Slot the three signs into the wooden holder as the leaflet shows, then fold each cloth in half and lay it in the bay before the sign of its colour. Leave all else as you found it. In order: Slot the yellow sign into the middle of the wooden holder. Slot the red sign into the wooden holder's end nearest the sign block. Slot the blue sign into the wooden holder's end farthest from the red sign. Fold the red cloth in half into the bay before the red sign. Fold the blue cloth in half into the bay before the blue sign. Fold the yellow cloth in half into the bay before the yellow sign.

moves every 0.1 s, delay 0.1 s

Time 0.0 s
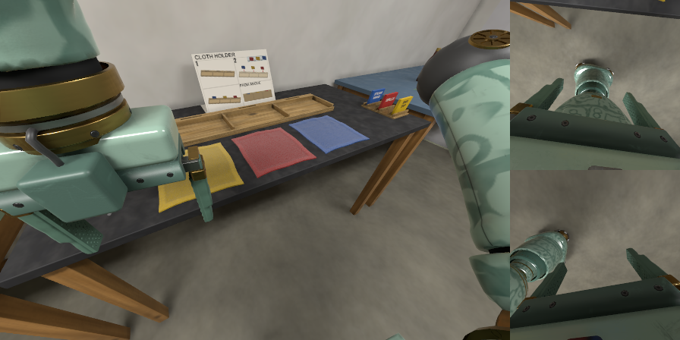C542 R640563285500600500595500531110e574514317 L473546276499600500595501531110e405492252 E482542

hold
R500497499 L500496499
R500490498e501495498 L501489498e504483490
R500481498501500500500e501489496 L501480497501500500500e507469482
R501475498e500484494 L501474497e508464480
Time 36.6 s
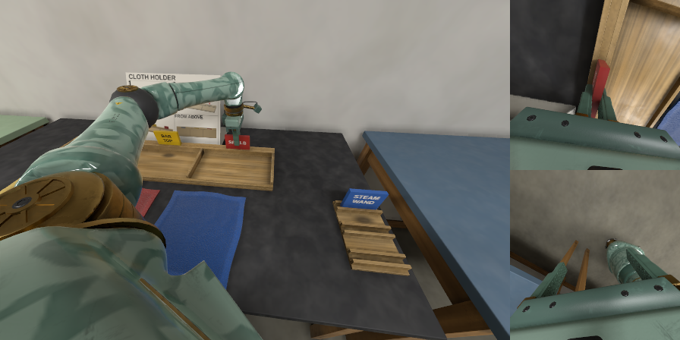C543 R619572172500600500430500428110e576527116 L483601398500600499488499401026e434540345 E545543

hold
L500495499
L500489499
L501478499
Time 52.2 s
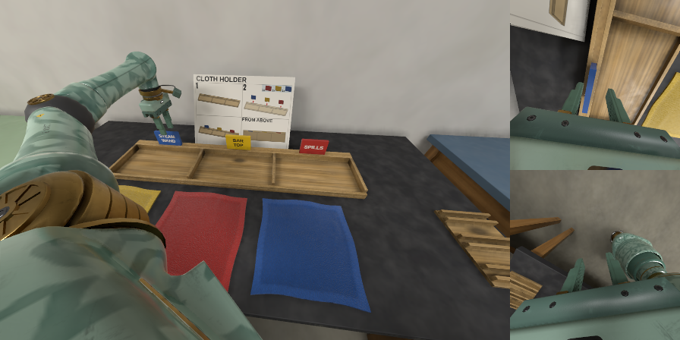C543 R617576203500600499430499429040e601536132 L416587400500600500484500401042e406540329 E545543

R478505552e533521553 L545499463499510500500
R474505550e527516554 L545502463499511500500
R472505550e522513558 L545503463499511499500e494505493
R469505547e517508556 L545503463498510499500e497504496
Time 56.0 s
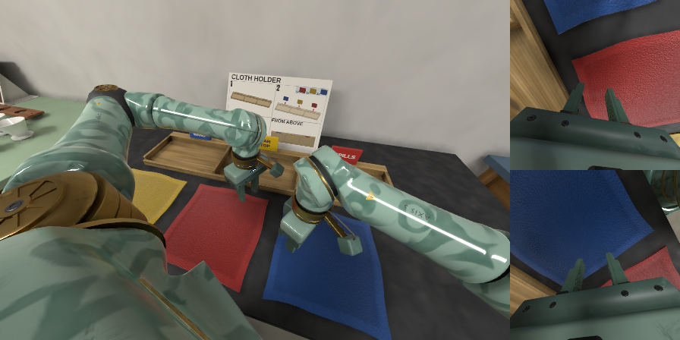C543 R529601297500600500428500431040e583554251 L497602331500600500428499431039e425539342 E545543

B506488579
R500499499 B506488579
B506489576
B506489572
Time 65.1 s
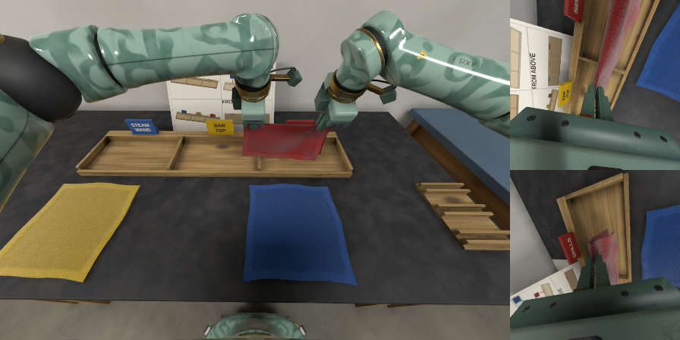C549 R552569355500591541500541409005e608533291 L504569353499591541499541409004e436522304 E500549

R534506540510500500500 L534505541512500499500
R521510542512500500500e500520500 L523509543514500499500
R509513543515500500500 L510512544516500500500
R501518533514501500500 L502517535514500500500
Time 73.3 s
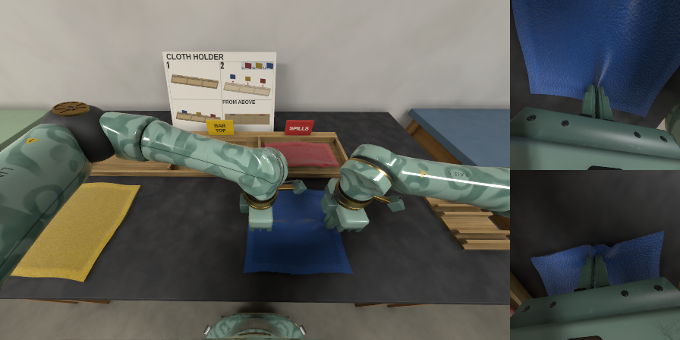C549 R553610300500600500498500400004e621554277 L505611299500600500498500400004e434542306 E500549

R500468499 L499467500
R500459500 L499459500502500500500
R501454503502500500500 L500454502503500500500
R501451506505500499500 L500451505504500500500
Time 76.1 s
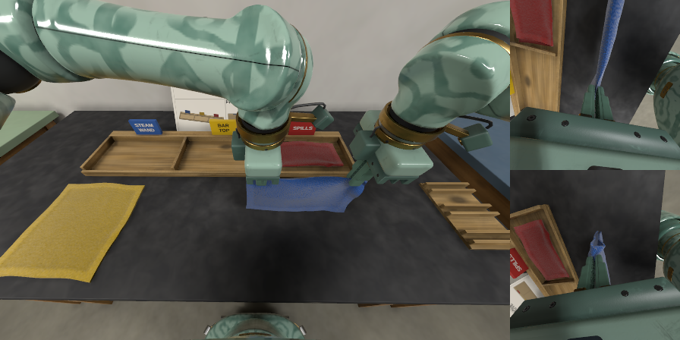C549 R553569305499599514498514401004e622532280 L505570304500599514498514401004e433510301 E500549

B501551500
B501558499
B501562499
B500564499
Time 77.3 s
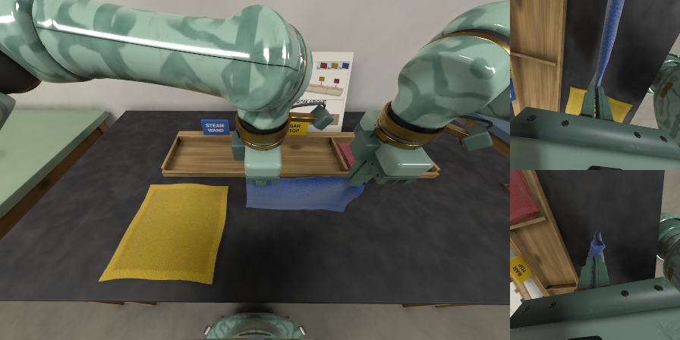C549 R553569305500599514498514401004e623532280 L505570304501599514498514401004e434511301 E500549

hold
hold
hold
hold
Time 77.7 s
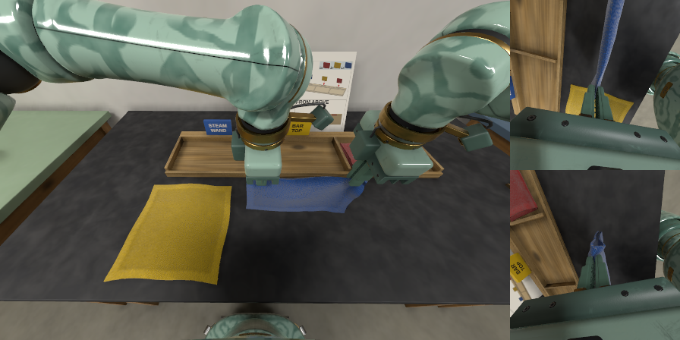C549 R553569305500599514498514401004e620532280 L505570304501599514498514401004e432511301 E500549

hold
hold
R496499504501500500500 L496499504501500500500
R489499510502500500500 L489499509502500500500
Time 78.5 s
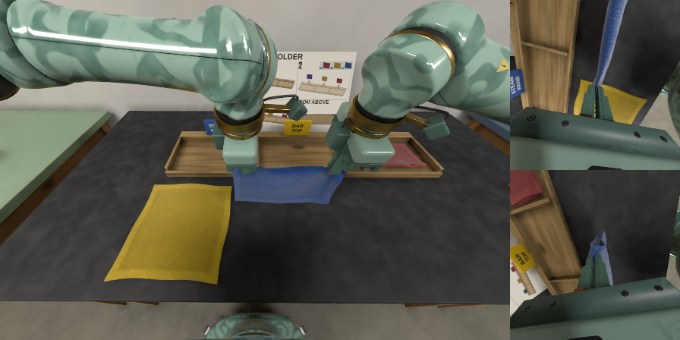C549 R543569314500598518498518402004e613531287 L495570313501598519498519402004e424513300 E500549

R457499539508499500500 L458498539508500500500
R457499539508500501500 L458498539508500501500
R458499539508500501500 L459499539508500501500
R457499540509499501500 L458499539508499500500
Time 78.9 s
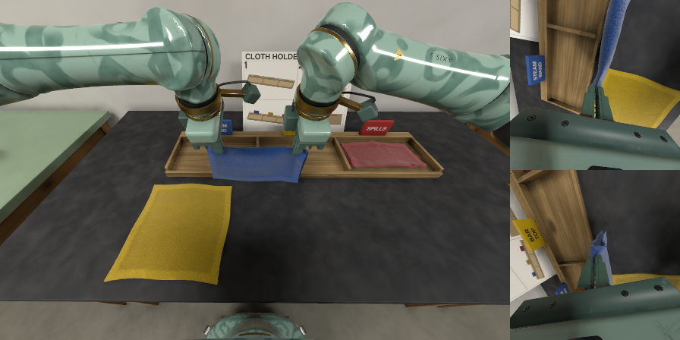C549 R526569330501596527498527404004e596529298 L478570330501596528498528404004e409518296 E500549

R457499540509499500500e455502515 L458498539507499500500
R457499539508500500500 L458498539507499500500
R457499540508500501500 L459498540508500500500
R458499540508499501500 L459498540508500500500
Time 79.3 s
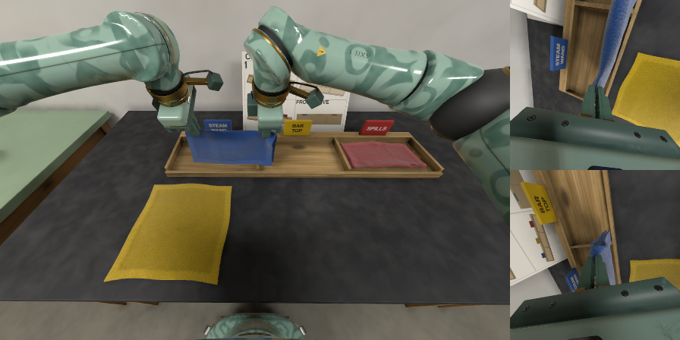C549 R509568347501593537499537407004e578529304 L460569346501593537499537407004e398525292 E500549

R460501541509499500500e454497502 L461499541509500500500
R464503543511500500500e454500500 L466501542511499500500
R473506544513500501500e465501498 L475505543512499500500
R483510542513499501500 L485509542513500500500
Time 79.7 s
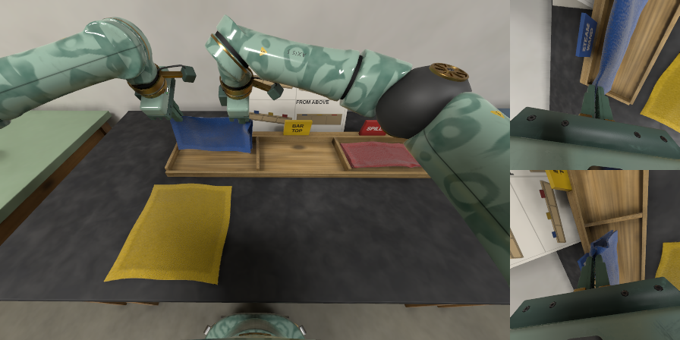C549 R493569365501588548499548412004e558529306 L445570364500588548500548412004e392532289 E500549

R493513541514499501500e484509499 L495513540514500500500
R498518534514500501500e490509500 L500516534514500500500
R500521517510500501500e499508501 L502519517510500500500
R501523497e507507502 L503521498
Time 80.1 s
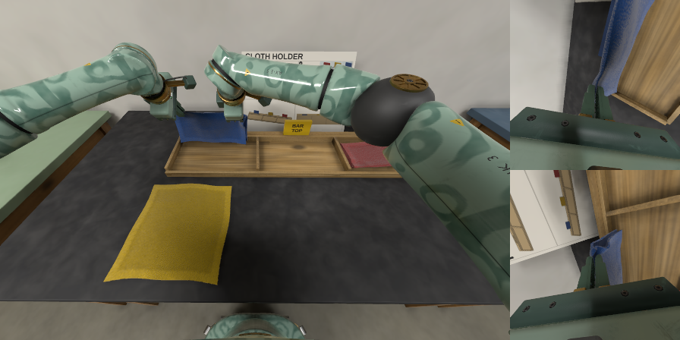C549 R490576380501578563500563422004e549532305 L442577379500578562499562422004e394539290 E500549

R501523483e512507502 L503523483
R501523477499500500500 L502524476499500499500
R501523474498500500500e510500501 L501524473498500500500
R501523473497500500500 L501524473498501500500
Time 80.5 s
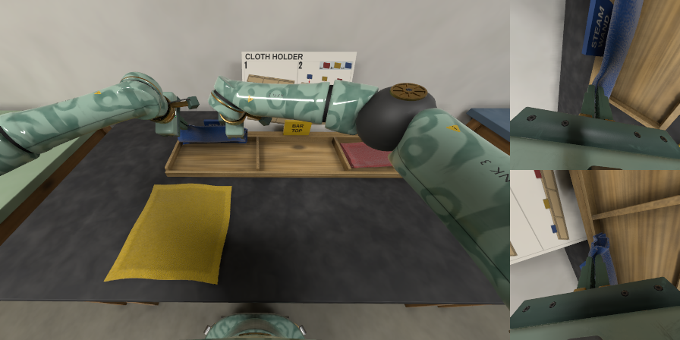C549 R490586374500577563500563423004e553535306 L442587372500578563500563422004e391544287 E500549

R501522473497500500500 L501523474497501500500
R501523472497501500500 L500523473497500500500
R500523473498500500500 L500524473
R500523473498500500500e500503501 L500523474498500500500
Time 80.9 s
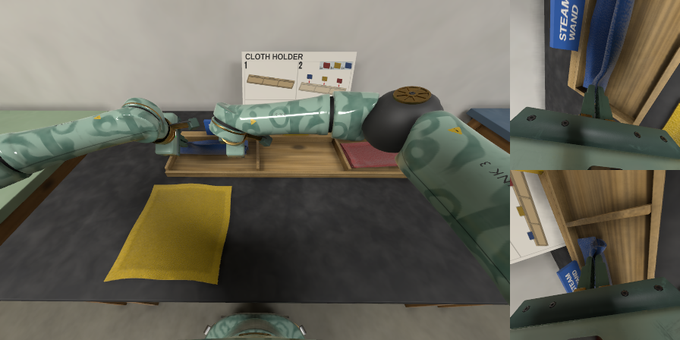C549 R490596363500580560499560420004e556536306 L442597361500580560499560420004e386548283 E500549

R500521475498500499500e499498500 L500521476498500500500
R500518478498500499500e498500500 L500519478497500500500
R500513484498500500500e500503500 L500513484
R500508489498500500518 L501508490499500500518
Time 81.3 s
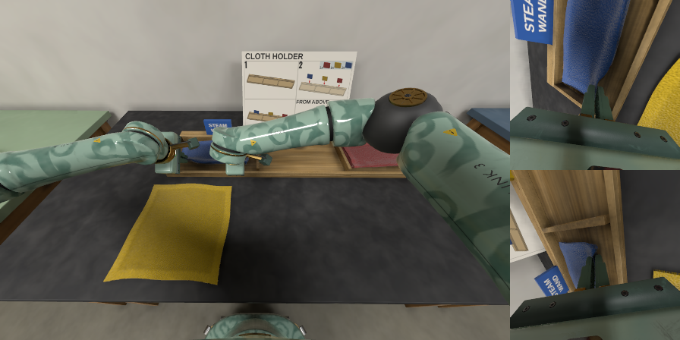C549 R490604353501581558500558419004e556536306 L442605352500582558499558418004e383551279 E500549

R501503494499500500500 L501503495
R500500497 L500500497
hold
hold
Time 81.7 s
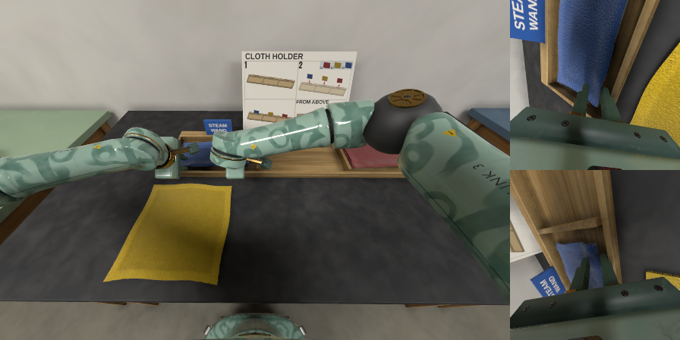C549 R490605352500581558500558419021e556537306 L442606350500582558499558418022e382552277 E500549

hold
R500501497
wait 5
L501498499
hold
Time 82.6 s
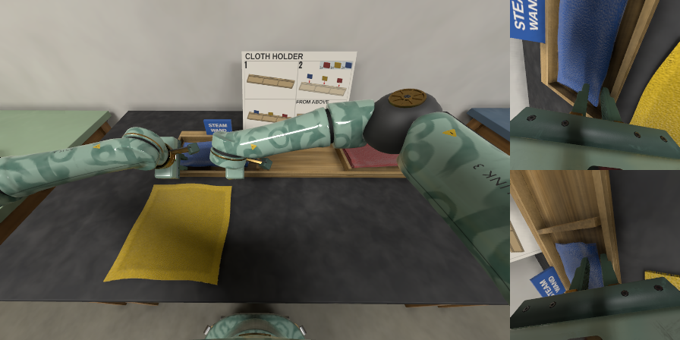C549 R490605351500582558500558418021e556537306 L442606350500582558499558418022e382552277 E500549

hold
hold
R500498496499500500505 L500496497499500500504
R500493492498500500516 L500491494499500500515
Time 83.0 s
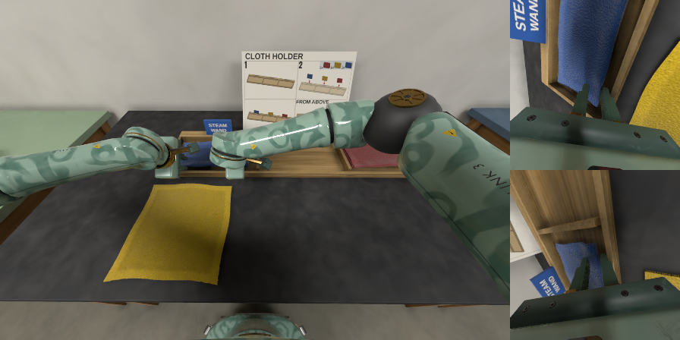C549 R490605351500582558500558418021e556537306 L442606349500582557499557418023e382552277 E500549

R500486485497500500500 L499484489499500500500
R500478472495500500506 L499477478497500500504
R495472459491500500500 L496473467493500500500
R490474448486500500500 L492475460488501500500
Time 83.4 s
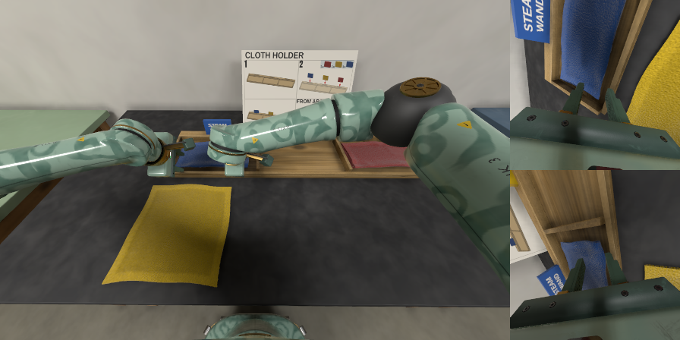C549 R490599346501583555499555417040e557533305 L442599344500584555499555416040e381549275 E500549

R486481453483501500500 L486484458484501501500
R484488453480501500500 L484490458481502501500
R483489449479501500500 L483491455480502501500
R482488446479501500500 L483490452479502501500
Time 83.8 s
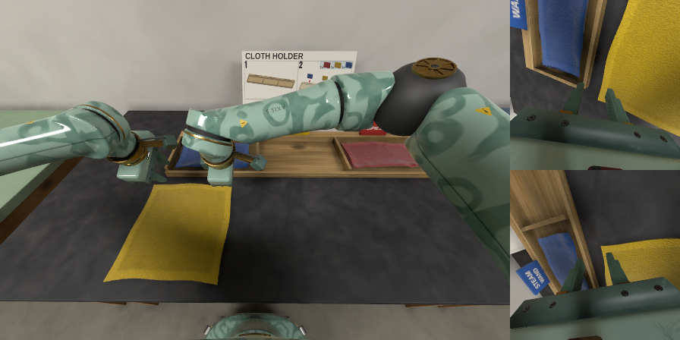C549 R484592327501594534497534406040e555527305 L436593327501594534497535406040e376542270 E500549

R482490446480502500500 L482492451479502501500
R483495448480502500500 L483497453480502501500
R486506453484501500500 L486508458484501501500
R490517462488501501500e490524500 L490519465488501500500
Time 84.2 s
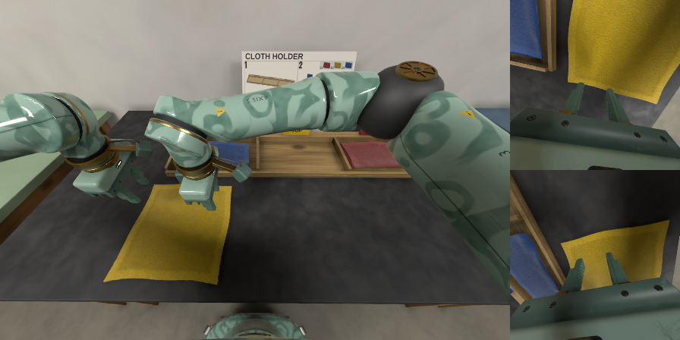C549 R477590306501600508495508400040e548528304 L429590308500600508494508400040e371538262 E500549

R494519477e494522500 L494521478
R497516489 L498517489497500500500
R500509496 L500509496
hold
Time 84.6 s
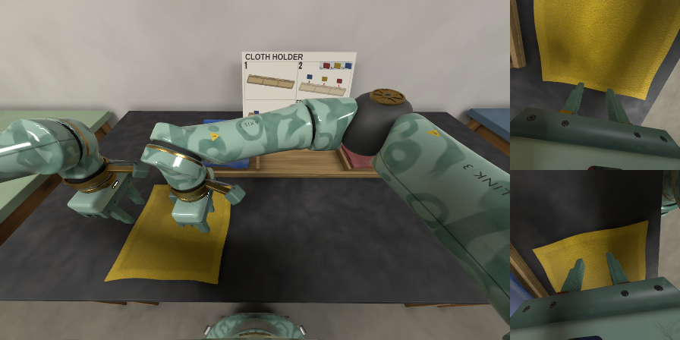C549 R475598298500600500494500400040e545536304 L427598300500600500494500400040e369540257 E500549

hold
R500499499
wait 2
R501503502500499500500 L500503499500499500500
R503508504500497500500 L501508498500497500500
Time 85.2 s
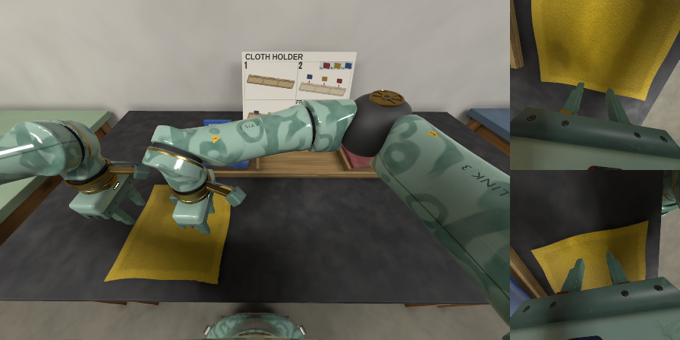C549 R475598298500600500494500400040e545537304 L427599300500600500494500400040e369540257 E500549

R506517508499495500500 L501517496500495501500
R508523511499494500500 L501524495500494501500
R506524509500496500500 L501524496500495500500
R503520504 L501520498
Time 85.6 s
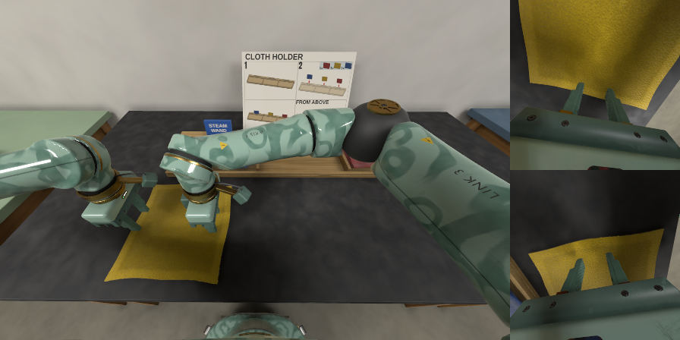C549 R477606301500600499501499400040e547540305 L428607299499600500501500400040e369543257 E500549

R500514500 L500514499
R500508499 L500508500
R500504500 L500503500
R500503499500499500497 L500502500
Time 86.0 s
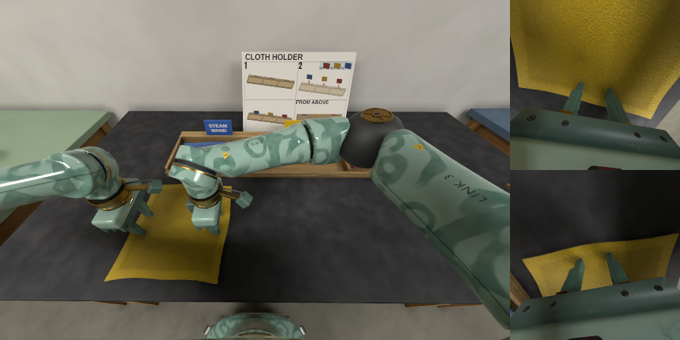C549 R477611302500600500502500400041e547543305 L428612299500600500502500400040e369545258 E500549

R500502499500499500496
hold
R500502499499500500500
hold
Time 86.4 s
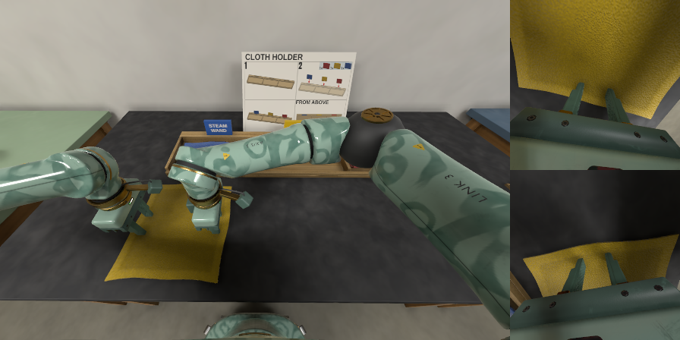C549 R477611302500600501502501400038e547543305 L428612299500600500502500400040e369545258 E500549

hold
R499503499499500500490 L501502500501500500490
R499503499499500500490 L501502500501500500490
R498502499500500500490 L502502500500500500490
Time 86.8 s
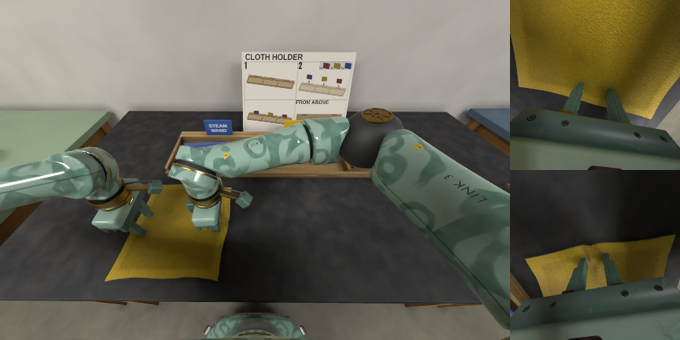C549 R477611302500600500502500400028e547543305 L428612299500600500502500400031e369545258 E500549

R498503499500500500490 L502502501500500500490
R498503499499500500490 L502502501500500500490
R498503499499500501490 L502503500500500499490
R498503499499500501495 L502502500500500499490
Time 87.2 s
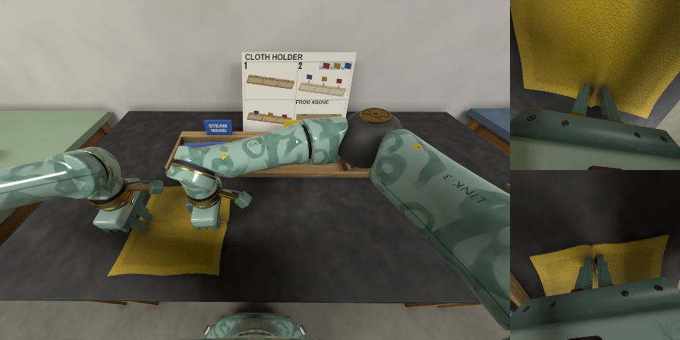C549 R477611302501600500502500400010e547543305 L428612299499600500502500400014e369545259 E500549

R498503499500500500495 L501502500500500500493
R499503500500500500500 L501503500500500500494
hold
hold
R499503500499500500490
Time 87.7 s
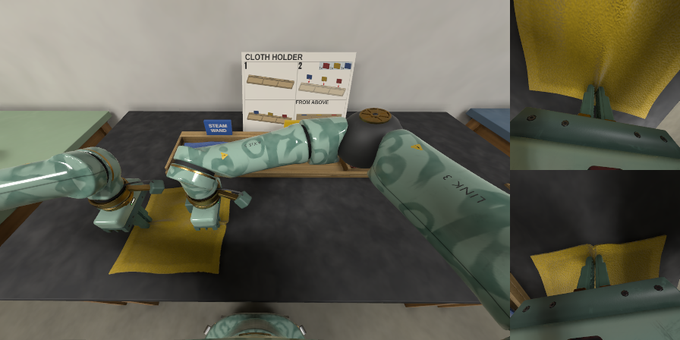C549 R477611302501600500502500400005e547543305 L428612299499600500502500400006e370545259 E500549

L500502500500500499490
R499503499500500501500
hold
hold
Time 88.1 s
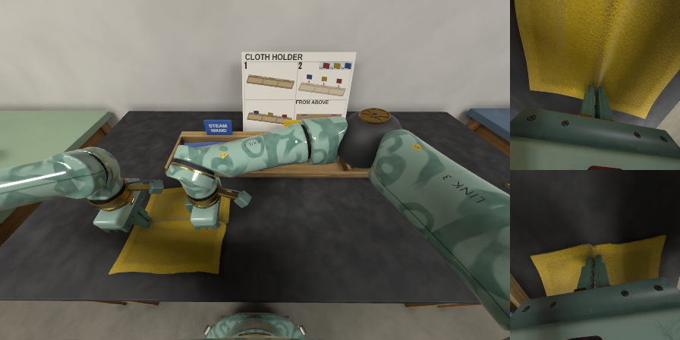C549 R477611302501600500502500400004e547543305 L428612299500600500502500400004e369545258 E500549

R499498500 L500498500
R499491500 L500491500
R499479500 L500479499
R501468500 L500467499
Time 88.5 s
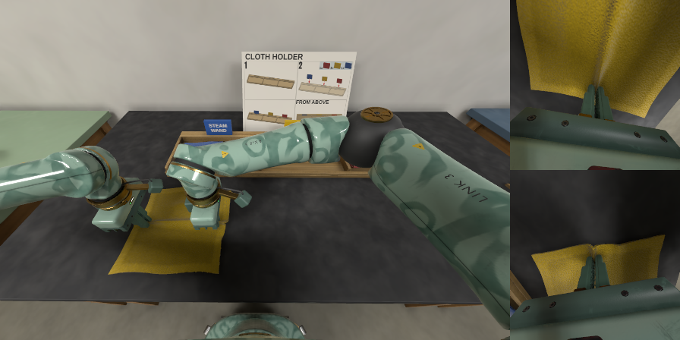C549 R477609302500600500503500400004e547542305 L429610299500600500502500400004e369544258 E500549

R502460501501500499500 L500459500501500501500
R501454503502500499500 L500454502502500501500
R500451505505500500500e502470498 L500451505504500500500
R500450508507500500500 L500450507506500500500e500480499
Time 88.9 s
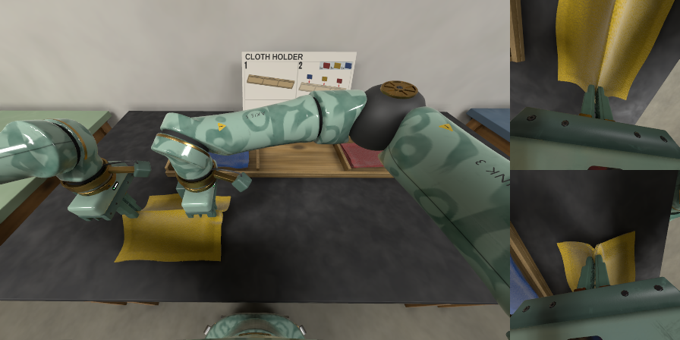C549 R477594303500600501502501400004e548532305 L428594299499600502502502400004e369539257 E500549

R500454509507500500500 L500453508507500500500
R500458508507500500500 L500458508507500500500
R500470505505500500500 L500470506505500500500
R500481504503500500500 L500480504503500501500
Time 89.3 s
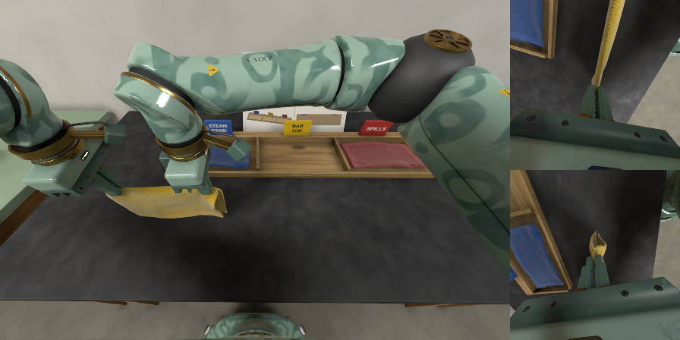C549 R477574306500599511502511401004e548519303 L428575303500599511502511401004e369532257 E500549

R500491502 L500491502
L500497500501500500500
hold
hold
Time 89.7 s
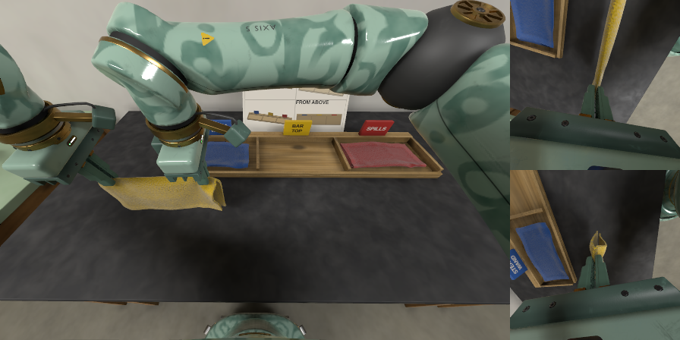C549 R477569307499599513502513401004e548515302 L428570304499599514502514401004e369530257 E500549

R500500500501500500500
hold
L501500500
hold
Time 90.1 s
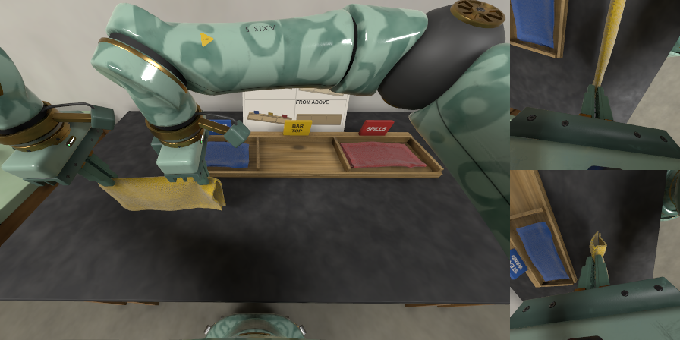C549 R476569307500599514502514401004e548515301 L428570304499599514502514401004e369530257 E500549

L500500500
L500500500
hold
hold
R506500503501500500500 L506499503501500500500
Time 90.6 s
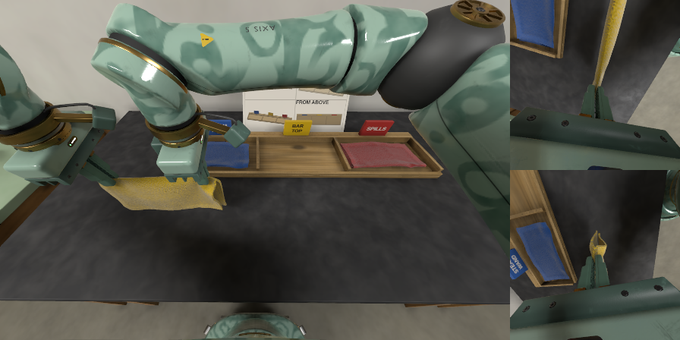C549 R476569307500599514502514401004e548515302 L428570304499599514502514401004e369530257 E500549

R514500508502500500500 L513499508502500500500
R526500517503500500500 L526499517503500500500
R537500524504500500500 L537499524504500500500
R545500530505501500500 L545499530506501500500
